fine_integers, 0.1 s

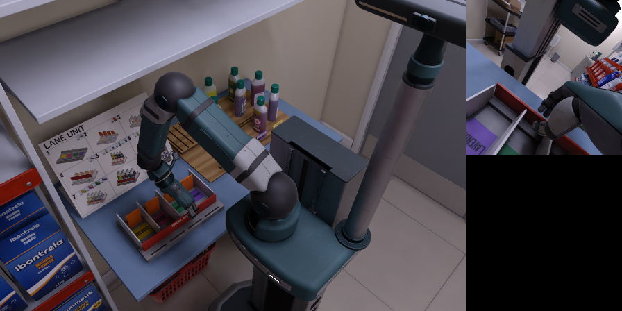R 102 -318 931, -15 2 -99, -1 100 2, 19, tips 15 30 124, 21 64 125, 4 64 125. Base. Camera 531 349 2022, -48 -50 -72, -73 68 1
10157,-31799,93124,240,-29946,-339,1923,1545,2967,12398,2075,6388,12512,404,6393,12490,0,0,0

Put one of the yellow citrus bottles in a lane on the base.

8792,-33337,96350,-2640,-29038,1936,1906,1558,2977,12399,2071,6380,12513,402,6384,12492,20,0,-5
